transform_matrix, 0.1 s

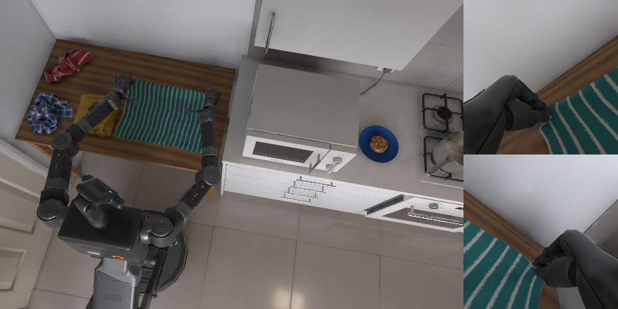R 829 -282 833, 50 0 -87, 87 0 50, 0, tips 13 47 123, 22 50 126, 2 51 126, -13 47 122, -28 49 110. L 830 158 833, 50 0 -87, -87 0 -50, 0, tips 15 -43 125, 22 -49 125, 6 -54 127, -12 -47 122, -28 -48 109. Base. Camera -63 -460 2441, 34 1 -94, 16 -99 5
right matrix: 0.000 0.867 0.498 0.829 1.000 0.000 0.001 -0.282 0.000 0.498 -0.867 0.833; gripper: 0.000; thumb: 0.013 0.047 0.123; index: 0.022 0.050 0.126; middle: 0.002 0.051 0.126; ring: -0.013 0.047 0.122; little: -0.028 0.049 0.110
left matrix: -0.003 -0.868 0.497 0.830 -1.000 0.002 -0.002 0.158 0.001 -0.497 -0.868 0.833; gripper: 0.000; thumb: 0.015 -0.043 0.125; index: 0.022 -0.049 0.125; middle: 0.006 -0.054 0.127; ring: -0.012 -0.047 0.122; little: -0.028 -0.048 0.109
base: 0.000 0.000 0.000

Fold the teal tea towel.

right matrix: -0.001 0.874 0.486 0.821 1.000 0.000 0.002 -0.282 0.001 0.486 -0.874 0.847; thumb: 0.020 0.080 0.103; index: 0.018 0.026 0.114; middle: 0.005 0.041 0.120
left matrix: -0.003 -0.874 0.486 0.821 -1.000 0.002 -0.002 0.159 0.001 -0.486 -0.874 0.848; thumb: 0.021 -0.085 0.103; index: 0.018 -0.027 0.114; middle: 0.005 -0.040 0.120; ring: -0.012 -0.048 0.122; little: -0.028 -0.049 0.109
